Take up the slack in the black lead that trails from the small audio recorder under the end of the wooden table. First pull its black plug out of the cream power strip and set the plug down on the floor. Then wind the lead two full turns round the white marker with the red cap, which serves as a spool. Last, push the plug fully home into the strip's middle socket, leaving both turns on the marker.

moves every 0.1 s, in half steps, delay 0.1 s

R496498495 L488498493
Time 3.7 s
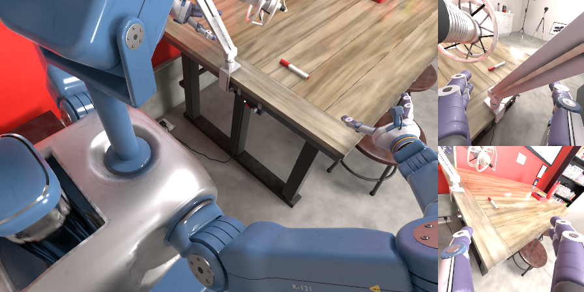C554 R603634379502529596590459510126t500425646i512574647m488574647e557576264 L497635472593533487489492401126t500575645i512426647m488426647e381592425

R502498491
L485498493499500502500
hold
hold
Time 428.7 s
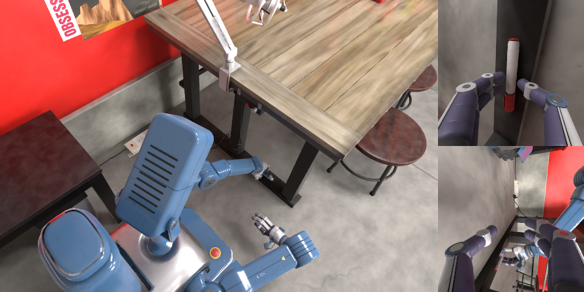C554 R553828378432525569482403518046t500468645i512531647m488531647e570737318 L572855461535587534442549435021t500520646i512482647m488481647e488766404

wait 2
Lt500495500i500505500m500505500
hold
L491496495t500494500i500505500m500505500
Lt500494500i500505500m500505500
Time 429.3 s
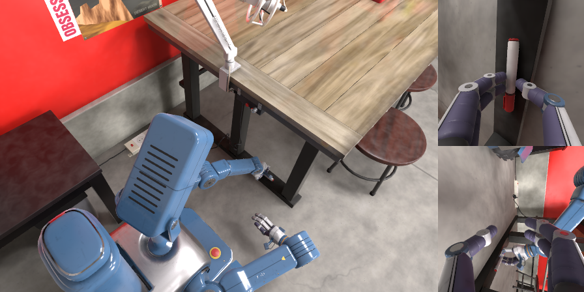C554 R553828378432525569482403518046t500468645i512531647m488531647e570737318 L572855461535587534442549435013t500516646i512485647m488485647e488766404

Lt500495500i500505500m500505500
Lt500497500i500505500m500506500
L489496494t500497499i500502499m500503499
Lt500493497i500504498m500504498
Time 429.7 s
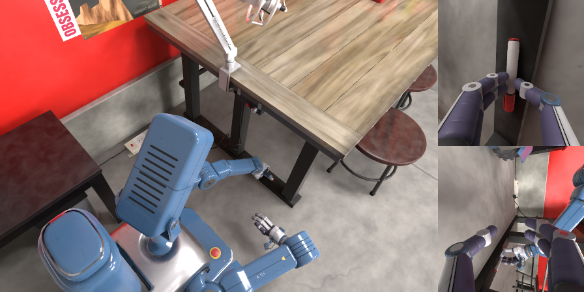C554 R553828378432525569482403518046t500468645i512531647m488531647e570737318 L572855461535587534442549435007t500513646i512489647m488488648e488767404

hold
Lt500492497i500506498m500506498
Lm500507498
Lt500494498
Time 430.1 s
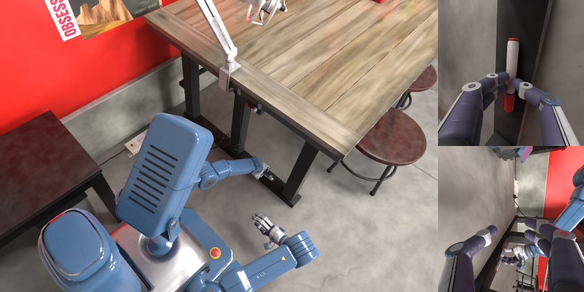C554 R553828378432525569482403518046t500468645i512531647m488531647e570737318 L572855461535587534442549435004t500510645i512489647m488488647e488767404

hold
hold
L489498491
L487498490500502500500
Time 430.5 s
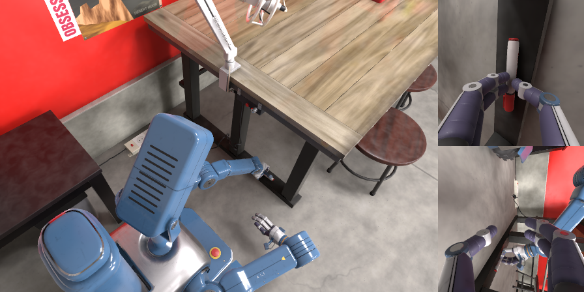C554 R553828378432525569482403518046t500468645i512531647m488531647e570737318 L572855461535587534442549435003t500509645i512490647m488489647e488767404

L486498489
L486500489500502500500
L485500486500502500500m500504498
L485502486
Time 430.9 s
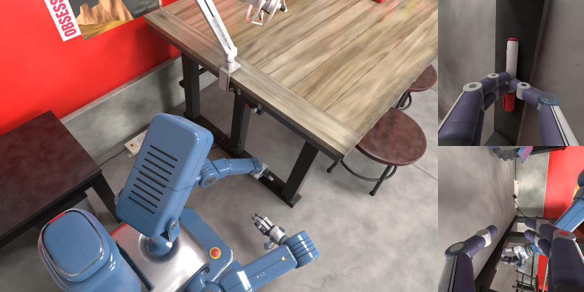C554 R553828378432525569482403518046t500468645i512531647m488531647e570737318 L571855460536587534441550436000t500506644i512491646m488490647e489763404

L485504486499502502500
L485504486497504500500
L485504486
hold
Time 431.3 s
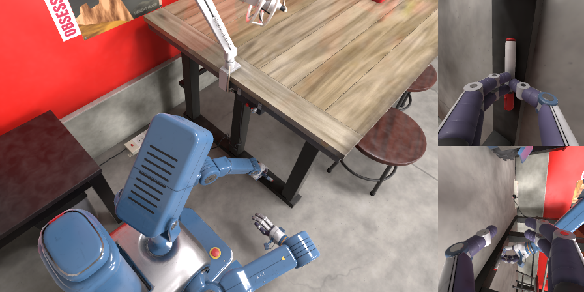C554 R553828378432525569482403518046t500468645i512531647m488531647e570737318 L569854459537587533440550438000t500505644i512493646m488492645e489758404

L492504494t500499499i500502499m500503499
Lt500498499i500502499m500504499
Lt500497499i500503499m500505499
L495498496500500500500t500497499i500503499m500505499
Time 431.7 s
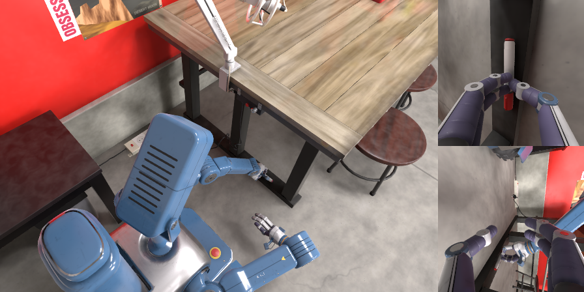C554 R553828378432525569482403518046t500468645i512531647m488531647e570737318 L569854458537587533440550438000t500504643i512494645m488492645e489756404

Lt500496498i500504498m500505499
Lt500495498i500505498m500505499
Lt500494497
Lt500494497i500505498m500505499
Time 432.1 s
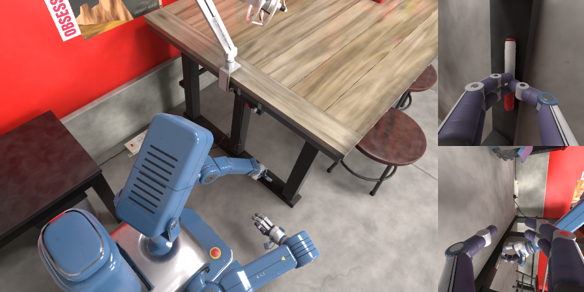C554 R553828378432525569482403518046t500468645i512531647m488531647e570737318 L569854458537587533440550438000t500503643i512495645m488495644e489756404

Lt500493497i500506498m500505498
L497498498498500503500t500497498i500502499m500502499
L497494498495500506500t500509501i500491501m500491501
L495492496494500505500t500520503i500482502m500482503
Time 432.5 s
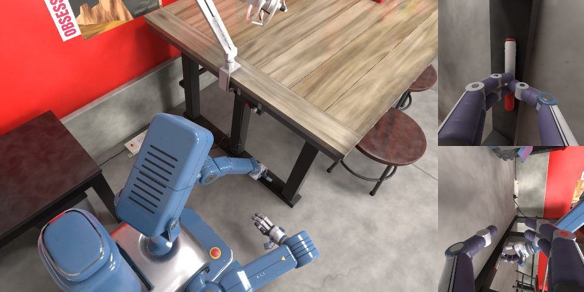C554 R553828378432525569482403518046t500468645i512531647m488531647e570737318 L569854458536588532439548437000t500503643i512495645m488495644e489756404

R498498499 L495492496494500505500t500522503i500481502m500481502
Li500486501
L495494496
hold
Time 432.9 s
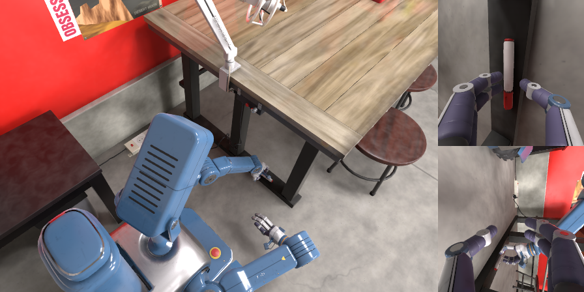C554 R552828378432525569482403518046t500468645i512531647m488531647e570737318 L569854458533590529437544436032t500525646i512476647m488476646e489759405

hold
hold
hold
hold
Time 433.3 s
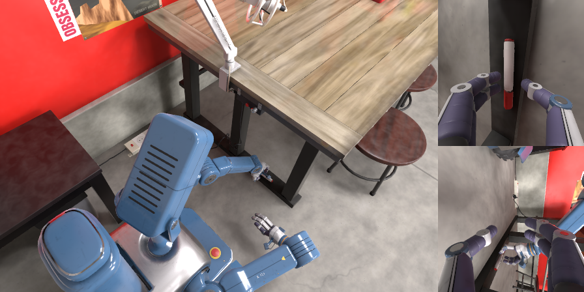C554 R552828378432525569482403518046t500468645i512531647m488531647e570737318 L569854458533590529437544436034t500526646i512475647m488475646e489759405

hold
hold
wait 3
L494496498
hold
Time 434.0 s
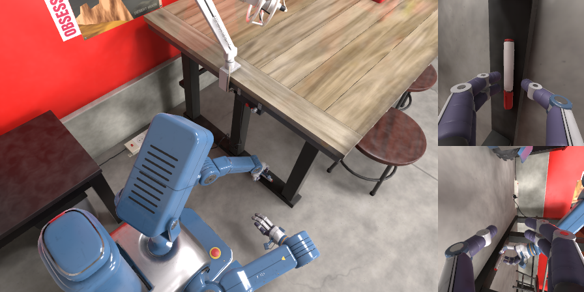C554 R552828378432525569482403518046t500468645i512531647m488531647e570737318 L569854458533590529437544436034t500526646i512475647m488475646e489759405

hold
L494498495t500502500i500498500m500498500
L495500496501500498500t500504500i500496500m500496500
L496504499504498495500
L497504500505496494500
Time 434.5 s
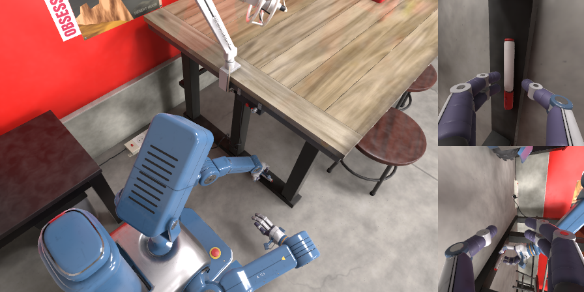C554 R552828378432525569482403518046t500468645i512531647m488531647e570737318 L569854458533590529438544436037t500528646i512474647m488474646e489760405

L497504498505496494500
L497504498505498496500
L496504499
L494506498
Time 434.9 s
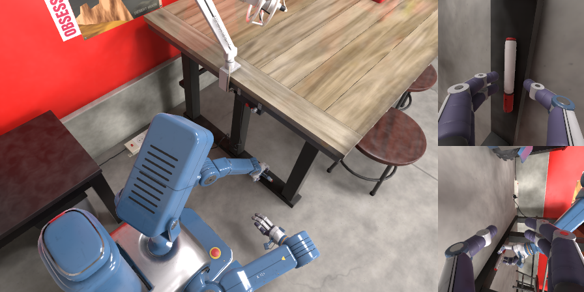C554 R552828378432525569482403518046t500468645i512531647m488531647e570737318 L570856459536587533441549436041t500530646i512471647m488472646e489761404

L492506497
L494508495
L495506496
L494504495
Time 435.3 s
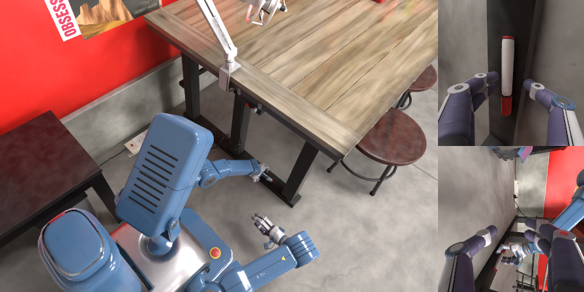C554 R552828378432525569482403518046t500468645i512531647m488531647e570737318 L570858460536587533441549436042t500530646i512471647m488471646e488764404

L491500495
L492498497
hold
L492496494
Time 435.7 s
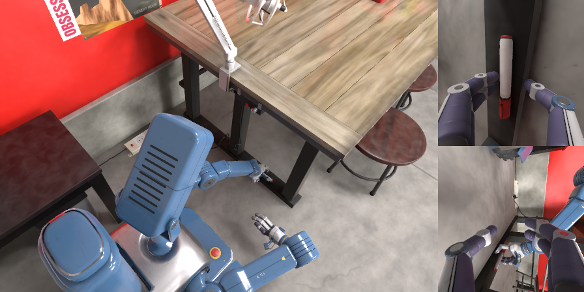C554 R552828378432525569482403518046t500468645i512531647m488531647e570737318 L570860460536587533441549436042t500530646i512471647m488471646e488767404

Lt500499499
hold
hold
L491494493i500505500m500505500
L489494491t500501500
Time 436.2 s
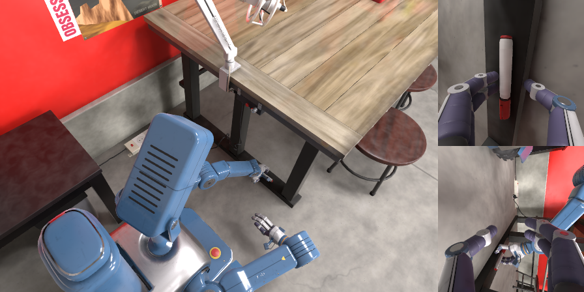C554 R552828378432525569482403518046t500468645i512531647m488531647e570737318 L570860460536587533441549436042t500530645i512471647m488471646e488767404

L489492491i500505500
Lt500498500i500501500m500501500
L492494494t500493499i500503499m500503499
L492494494t500496500i500501500m500501500
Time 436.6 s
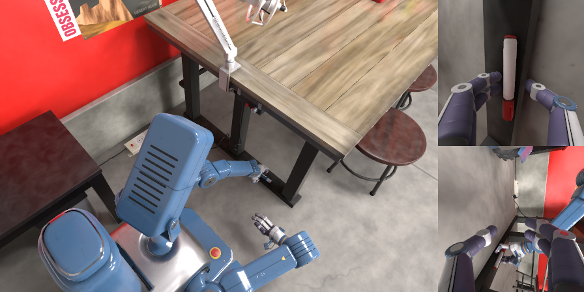C554 R552828378432525569482403518046t500468645i512531647m488531647e570737318 L569860459536587533441549436037t500531645i512476647m488476646e488764404

L492492494t500496500m500501500
L492494494t500500501i500501500
L492494494t500495499i500505499m500505499
Lt500499500i500502500m500501500
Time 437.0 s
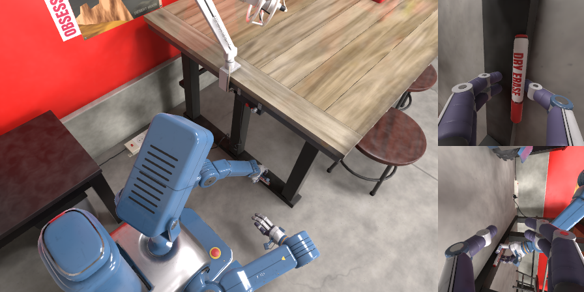C554 R552828378432525569482403518046t500468645i512531647m488531647e570737318 L569859458536587533441549436031t500526645i512477646m488477646e489763404

Lt500494498i500505499m500505499
Lt500500501i500498501m500498501
hold
hold
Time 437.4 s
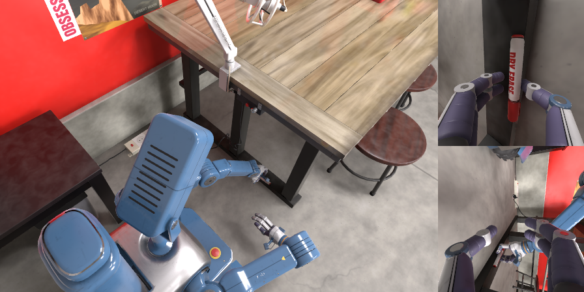C554 R552828378432525569482403518046t500468645i512531647m488531647e570737318 L569859458536587533441549436024t500522644i512481646m488480646e489762404

Li500498500
hold
hold
hold
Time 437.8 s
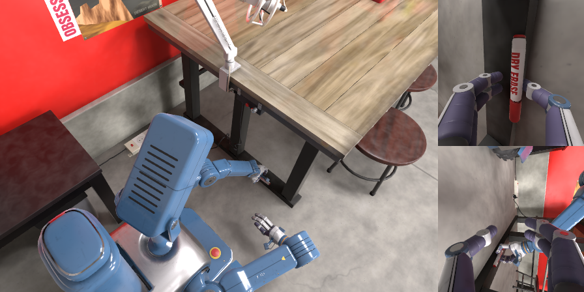C554 R552828378432525569482403518046t500468645i512531647m488531647e570737318 L569859458536587533441549436029t500524646i512478647m488478647e489762404

hold
L494494495t500495500i500505500m500505500
hold
L492492494t500495500m500505500
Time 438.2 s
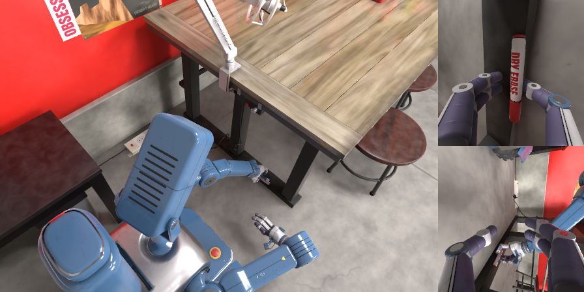C554 R552828378432525569482403518046t500468645i512531647m488531647e570737318 L568859458536587533441549436028t500523646i512478647m488478647e489762404

L491492493t500499500i500505500m500505500
L492492491t500501500i500505500m500505500
L492494491i500505500m500505500
Li500505500m500506500
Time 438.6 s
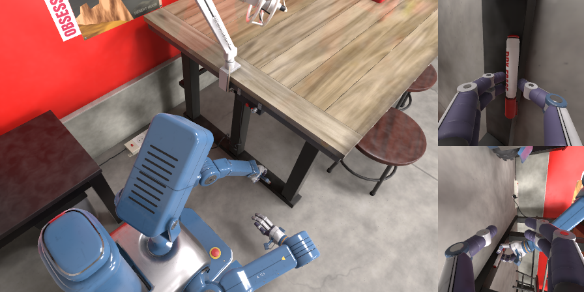C554 R552828378432525569482403518046t500468645i512531647m488531647e570737318 L568859457536587533441549436018t500520646i512485647m488485647e489758404

L494494495i500505500m500506500
Li500505500m500506500
Li500505500m500506500
Lt500495499i500502499m500503499
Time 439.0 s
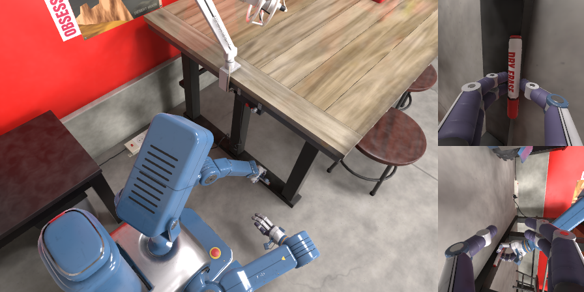C554 R552828378432525569482403518046t500468645i512531647m488531647e570737318 L567858457536587533441549436015t500521646i512489647m488490647e489758404

Lt500488496i500505497m500506497
Lt500482493i500509495m500510494
Lt500482493i500511495m500512494
Li500512495m500513494
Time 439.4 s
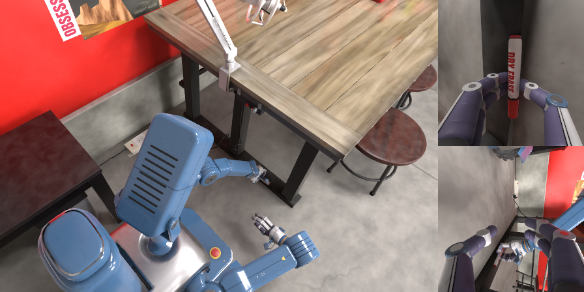C554 R552828378432525569482403518046t500468645i512531647m488531647e570737318 L567858457536587533441549436011t500519645i512490646m488491647e489758404

hold
hold
L495494496
L494490495
L492486494
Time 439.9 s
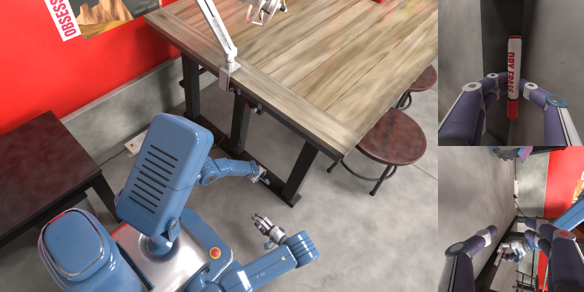C554 R552828378432525569482403518046t500468645i512531647m488531647e570737318 L567858457536587533441549436011t500518645i512490646m488491647e489757404

L491486493
L492482491
L492482491
L492484494
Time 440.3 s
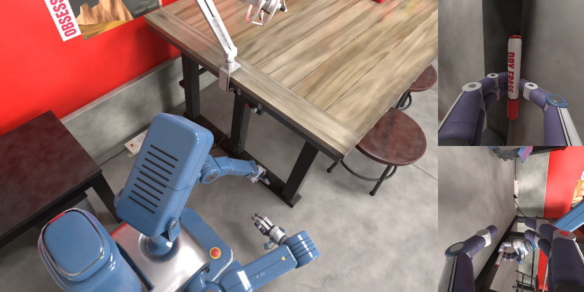C554 R552828378432525569482403518046t500468645i512531647m488531647e570737318 L566855455536587533441549436011t500518645i512490646m488491647e490751403

L494490495
hold
hold
hold
R500498503496502505500t500503499i500497499m500498499 L494494495502506501500
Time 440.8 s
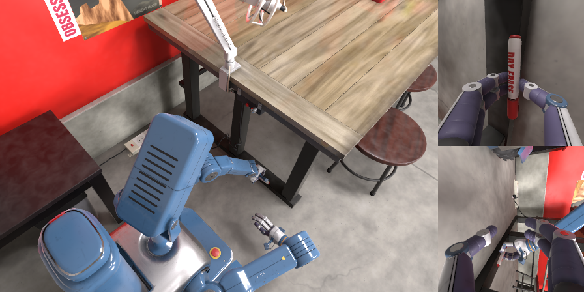C554 R552828378432525569482403518046t500468645i512531647m488531647e570737318 L565854455536587533441549436011t500518645i512490646m488491647e490750403

R501498506491504511500t500510498i500492498m500492498 L491490493504512505500
R499500507488508516500t500504499i500497499m500497499 L489484491505518509500
R500500510486510522500t500510498i500492499m500491499 L487482490506524512500
R501500511483510525500t500497501i500502501m500502501 L486480489505528514500
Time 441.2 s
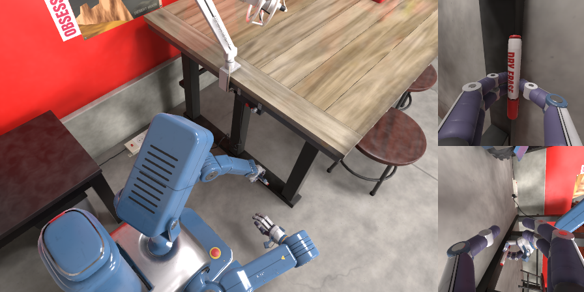C554 R553829379432524569490403524035t500474644i512526646m488526645e570737319 L564852454535588532434548442011t500518645i512490646m488491647e490747402

R500500513481512528500 L484480488503530515500
R500500513481512528500 L484480488505532516500
R502502514481512528500 L484480488506532515500
R502500514480512530500 L484482488503532515500
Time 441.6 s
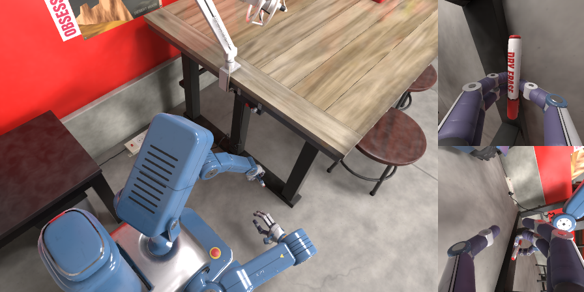C554 R553829382434520572514409539038t500472645i512527646m488527646e569741321 L561848452532591528417541463011t500518645i512490646m488491647e490740402

R500500513480510530500 L484482488502532514500
R502500514482510529500 L483486489503532512500
R502500514482512529500 L485486491503534512500
R501500516481512531500 L486488489502534514500
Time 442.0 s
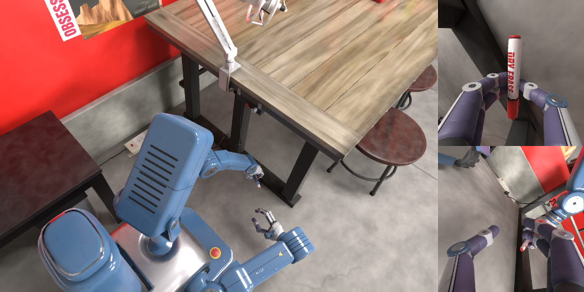C554 R554829386435517575536421549039t500471645i512528646m488528646e568743324 L558846449529593523407532485011t500518645i512490646m488491647e489737401

R499500514481510531500 L486486489502534514500
R501502516482508529500 L485488491501534511500
R503500515482510529500 L485490491501534511500
R501500516482510529500 L486492492500534513500
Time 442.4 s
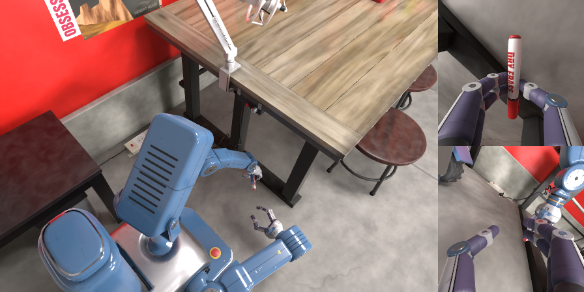C554 R554830389437513577556439556039t500471645i512528646m488528646e567746326 L555844447525595517403523510011t500518645i512490646m488491647e488734402

R501500516482510529500 L486492492500534510500
R501502516481508531500 L486492492500534510500
R502500517481508531500 L487492490500534510500
R501500518481510531500 L487494490499534512500
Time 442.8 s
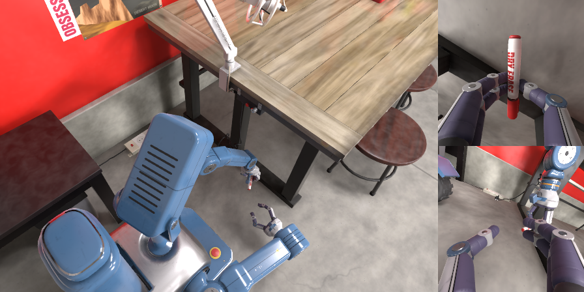C554 R554830392440511579570459559039t500471645i512528646m488528646e566747328 L553843446521597512406516531011t500518645i512490646m488491647e488733402

R501500518482510529500 L486494492500534510500
R501500518484510531500 L486494492500534510500
R502500517483508532500 L486494492498534509500
R501502518483508532500 L485494491498534509500
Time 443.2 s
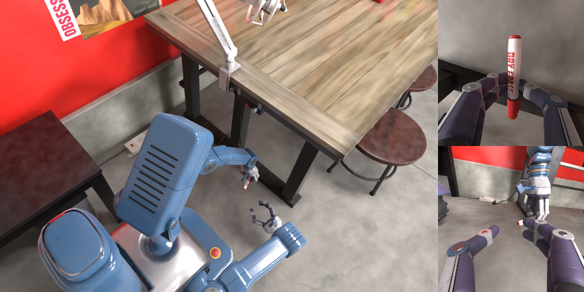C554 R555831397443508582580484558039t500471645i512528646m488528646e565749330 L550842444516598507416510553011t500518645i512490646m488491647e487733403

R501502521481508531500 L485494491498534509500
R501500521482510529500 L485492491500534510500
R502500520482510529500 L485494491500534510500
R502502520483508532500 L485492491500534510500
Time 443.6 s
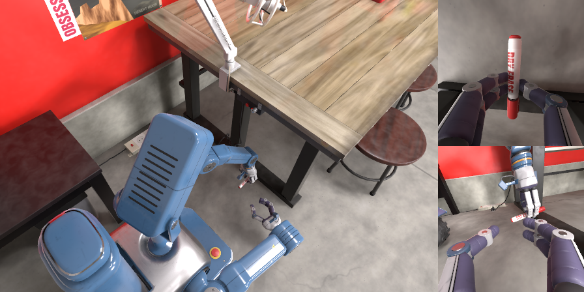C554 R555831402447507584584514552039t500471645i512528646m488528646e562751333 L547841442509600502434504575011t500518645i512490646m488491647e487733403

R503502522483508532500 L483492489498534509500
R503502522481510531500 L486490489499534507500
R503500522481510531500 L486492489499532507500
R503500522482508529500 L487492490499526507500
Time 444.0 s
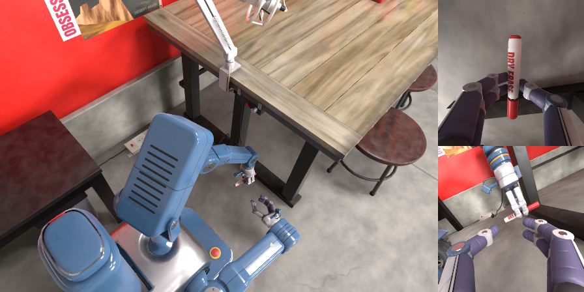C554 R556832406450506586581538544039t500471645i512528646m488528646e561753335 L544840441504600500452502588011t500518645i512490646m488491647e487732402

R503502522482508529500 L489492491501522506500
R503502522481508531500 L491494493502516504500
R502500524481510531500 L492496494500512503500
R502500524481510531500
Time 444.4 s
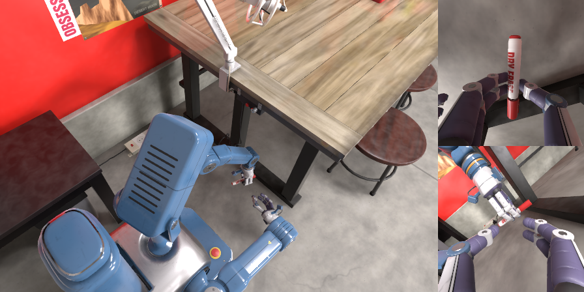C554 R557833412454508588571563531039t500471645i512528646m488528646e559753337 L542839439500600501468499595011t500518645i512490646m488491647e488730401

R503500522484510531500
R501502521484508531500
R503502522481508531500
R504500521481510531500
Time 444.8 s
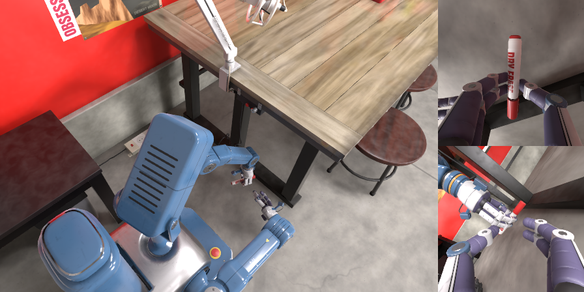C554 R558834416457509590558579519039t500471645i512528646m488528646e557754339 L541839439499600500470500595011t500518645i512490646m488491647e488731401

R502498520482510529500
R501500521482510529500
R501500521484510531500 L498496499
R502500520484510531500
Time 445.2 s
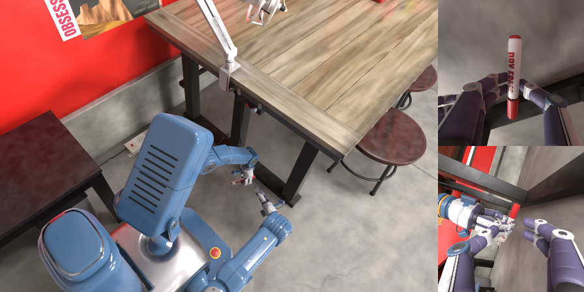C554 R559835421461513591539592504039t500471645i512528646m488528646e555754341 L541839439499600500470500595011t500518645i512490646m488491647e488731401

R501500518483510532500
R500498520484510531500
R498498522486510527500
R490502525490508520500
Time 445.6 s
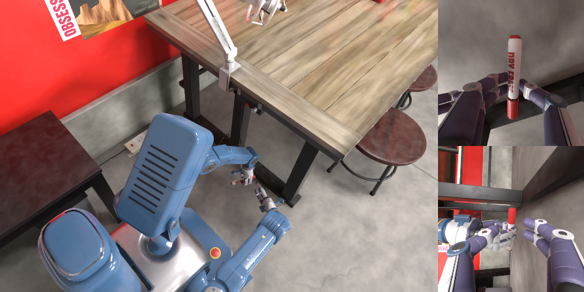C554 R559835426465515592516598490039t500471645i512528646m488528646e553754343 L542839439499600500470500595011t500518645i512490646m488491647e488730401

R480504532493504512500
R476504532497502508500
R479502524
R487500513
